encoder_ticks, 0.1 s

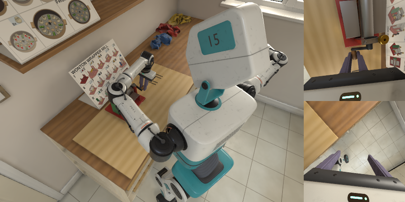R joints -21 95 39 100 -83 107 -142, 361 -504 1037, 0 0 -100, -41 -91 0, 112. L joints 96 6 -95 70 -91 88 -3, 542 9 947, 13 6 -99, 91 39 14, 20. Torso joints 353. Base. Camera -154 427 1773, 52 -37 -77, -58 -82 0
1808,3125,2490,3183,1109,3262,427,112,3142,2119,972,2849,1013,3050,2016,20,353,0,0,2048

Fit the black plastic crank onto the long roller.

1807,3126,2490,3182,1109,3261,427,112,3118,2114,969,2808,1015,3037,1981,17,353,0,0,2048
